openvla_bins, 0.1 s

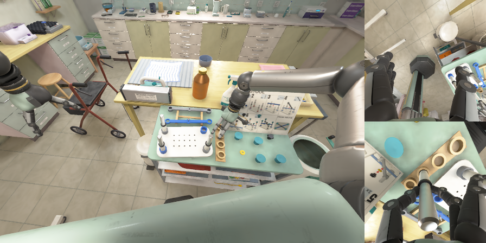R 256 27 759, -3 62 78, -69 55 -46, 17, tips 0 -18 144, 23 95 136, 0 17 146, -23 97 134. L -497 -14 505, 0 60 80, 64 -61 46, 126, tips 0 76 145, 23 -74 147, 0 -74 147, -23 -74 147. Base. Camera 764, 0 -59 -80

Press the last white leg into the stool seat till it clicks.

128 125 123 128 128 128 5 128 128 128 128 127 129 128 128 128 128 126 129 128 128 128 128 128 128 255 128 128 128 128 128 128 128 128 128 128 128 128 128 128 128
